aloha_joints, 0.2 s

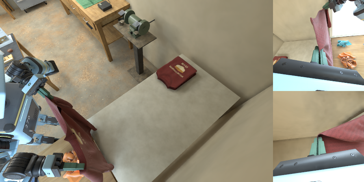R joints 135 40 -62 61 -126 71 -84, 712 -419 619, 93 -13 -35, -37 -23 -90, 2. L joints 130 2 -43 80 64 -87 0, 522 -85 620, 62 -63 -47, -78 -45 -42, 2. Torso joints 434. Base. Camera 974 -440 1215, -1 48 -88, 99 -12 -7
[2.268, 0.037, -0.746, 1.399, 1.120, -1.522, -0.005, 0.02, 2.353, 0.704, -1.079, 1.058, -2.195, 1.231, -1.467, 0.02, 0.434, 0.000, 0.000, 0.000]

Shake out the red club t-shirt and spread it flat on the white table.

[2.205, 0.073, -0.760, 1.419, 1.108, -1.502, -0.041, 0.00, 2.307, 0.674, -1.099, 1.041, -2.223, 1.184, -1.444, 0.00, 0.434, 0.000, 0.000, 0.000]
